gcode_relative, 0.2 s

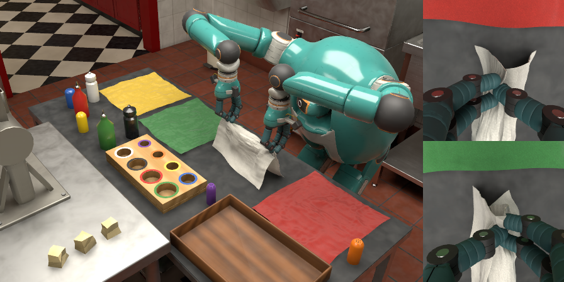R 436 -115 115, -1 1 -100, -100 -1 1, 0, tips 0 5 141, 12 15 144, -12 12 146. L 429 95 115, 1 -1 -100, 100 0 1, 0, tips 0 8 144, 12 -1 144, -12 -1 146. Base. Camera 1254 831 902, -51 -64 -57, -78 62 0

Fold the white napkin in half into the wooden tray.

T1 G91 G1 X1.0 Y0.0 Z16.3
T2 G91 G1 X0.7 Y-0.4 Z16.4 A0.0 B0.0 C0.0 S0.3
